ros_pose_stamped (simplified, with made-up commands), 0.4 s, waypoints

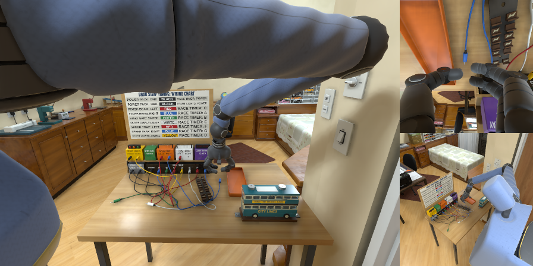R 718 -552 71, 33 -6 -94, 19 98 0, 13, tips 0 -18 158, 15 17 160, -15 17 160. Base. Camera -122 -425 556, 95 -4 -31, -5 -100 -2
pose: {position: {x: 0.7177, y: -0.5523, z: 0.0709}, orientation: {x: 0.094, y: 0.981, z: -0.016, w: 0.171}}
gripper: {position: 0.0132}
thumb: {thumb_x: 0.0000, thumb_y: -0.0183, thumb_z: 0.1584}
index: {index_x: 0.0152, index_y: 0.0175, index_z: 0.1600}
middle: {middle_x: -0.0152, middle_y: 0.0172, middle_z: 0.1596}
base: {forward: 0.0000, left: 0.0000, turn_left: 0.000}

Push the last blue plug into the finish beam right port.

pose: {position: {x: 0.7163, y: -0.5568, z: 0.0625}, orientation: {x: 0.094, y: 0.979, z: -0.016, w: 0.179}}
gripper: {position: 0.0137}
thumb: {thumb_x: 0.0000, thumb_y: -0.0186, thumb_z: 0.1585}
index: {index_x: 0.0152, index_y: 0.0178, index_z: 0.1597}
middle: {middle_x: -0.0152, middle_y: 0.0174, middle_z: 0.1597}
base: {forward: 0.0000, left: -0.0001, turn_left: 0.000}
